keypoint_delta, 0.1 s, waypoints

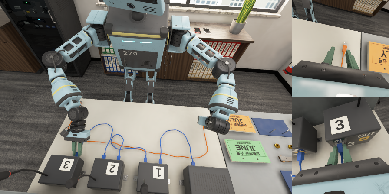R -328 735 222, -5 70 -72, -100 0 7, 16. L 380 725 438, 8 76 64, 99 -1 -12, 36. Base. Camera 789, 3 77 64, 100 -3 0

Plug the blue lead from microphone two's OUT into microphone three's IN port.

R500500500517500499483500501 L500500500500500499500500500 B500500500
